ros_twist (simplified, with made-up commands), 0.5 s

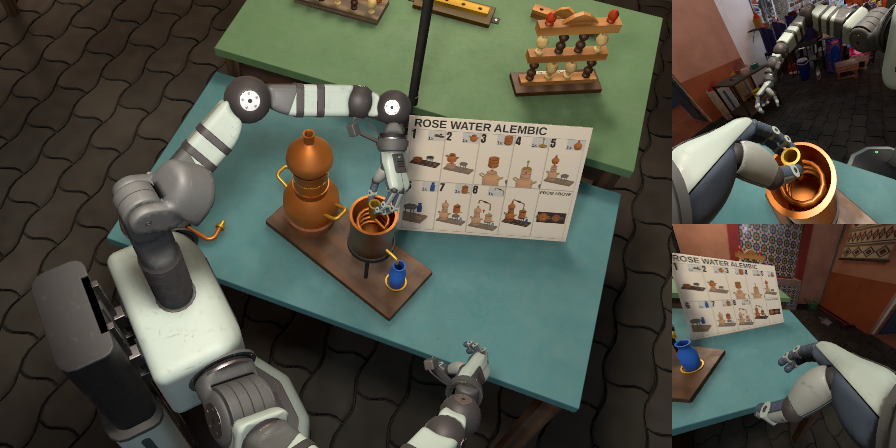R 495 -263 158, -1 64 -77, 100 1 0, 56, tips 13 5 105, 20 73 106, 5 74 105, -8 34 55. L 495 66 259, -51 -7 -86, -8 100 -3, 15, tips 12 -25 104, 21 -53 106, 4 -53 105, -8 -36 47. Base. Camera 47 -570 1427, 26 46 -85, 88 -47 1

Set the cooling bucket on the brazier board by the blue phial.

right_twist: {linear: {x: 0.000, y: 0.000, z: 0.000}, angular: {x: 0.00, y: 0.00, z: 0.00}}
right_gripper: {position: 0.056}
right_thumb: {thumb_x: 0.000, thumb_y: 0.000, thumb_z: 0.000}
right_index: {index_x: 0.000, index_y: 0.000, index_z: 0.000}
right_middle: {middle_x: 0.000, middle_y: 0.000, middle_z: 0.000}
right_ring: {ring_x: 0.000, ring_y: 0.000, ring_z: 0.000}
left_twist: {linear: {x: 0.000, y: -0.002, z: 0.001}, angular: {x: 0.00, y: -0.01, z: -0.08}}
left_gripper: {position: 0.000}
left_thumb: {thumb_x: 0.000, thumb_y: 0.000, thumb_z: 0.000}
left_index: {index_x: 0.000, index_y: 0.000, index_z: 0.000}
left_middle: {middle_x: 0.000, middle_y: 0.000, middle_z: 0.000}
left_ring: {ring_x: 0.000, ring_y: 0.000, ring_z: 0.000}
cmd_vel: {linear: {x: 0.000, y: 0.000}, angular: {z: 0.000}}
